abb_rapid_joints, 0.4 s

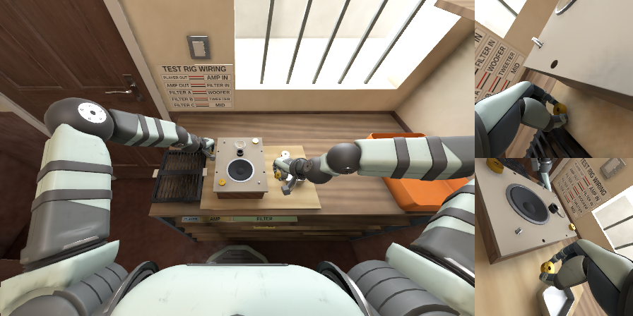R joints 124 50 47 137 41 26 -40, 417 -153 107, 0 0 -100, 90 43 0, 10, tips 13 23 105, 13 55 105, 5 37 53, -8 36 47. L joints 112 18 29 94 15 12 -35, 577 130 26, -1 1 -100, -94 33 1, 10, tips 14 -24 105, 13 -56 105, 5 -38 53, -9 -37 47. Torso joints 754. Base. Head 0 55. Camera 127 1 636, 57 0 -82, 0 -100 0
T_ROB_R: MoveAbsJ [124.3,49.7,46.6,137.0,40.6,26.3,-40.1], vmax, fine, tool0;
T_ROB_R: g_MoveTo 10.2;
T_ROB_R: Set_thumb [13.4,23.3,104.7];
T_ROB_R: Set_index [13.2,54.9,105.5];
T_ROB_R: Set_middle [5.3,37.4,53.0];
T_ROB_R: Set_ring [-8.2,35.6,46.8];
T_ROB_L: MoveAbsJ [112.4,17.7,29.4,93.8,15.1,12.2,-35.1], vmax, fine, tool0;
T_ROB_L: g_MoveTo 10.1;
T_ROB_L: Set_thumb [13.7,-24.2,104.6];
T_ROB_L: Set_index [13.2,-56.0,105.2];
T_ROB_L: Set_middle [5.3,-37.9,53.0];
T_ROB_L: Set_ring [-8.5,-36.7,46.6];
Set_torso [753.7];
Set_base [0.0,0.0,0.0];
Set_head [0.1,55.0];

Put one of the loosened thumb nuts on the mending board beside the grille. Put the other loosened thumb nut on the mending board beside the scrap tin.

T_ROB_R: MoveAbsJ [109.4,49.4,44.0,131.7,28.7,36.0,-52.8], vmax, fine, tool0;
T_ROB_R: g_MoveTo 0.0;
T_ROB_R: Set_thumb [13.9,38.0,100.5];
T_ROB_R: Set_index [15.4,39.9,100.3];
T_ROB_R: Set_ring [-8.1,35.7,46.7];
T_ROB_L: MoveAbsJ [111.9,17.5,29.3,93.5,14.9,12.3,-35.1], vmax, fine, tool0;
T_ROB_L: g_MoveTo 0.0;
T_ROB_L: Set_thumb [15.2,-37.3,101.1];
T_ROB_L: Set_index [14.9,-43.1,101.3];
T_ROB_L: Set_middle [5.3,-37.4,53.3];
T_ROB_L: Set_ring [-8.5,-36.8,46.5];
Set_base [0.1,0.0,0.0];
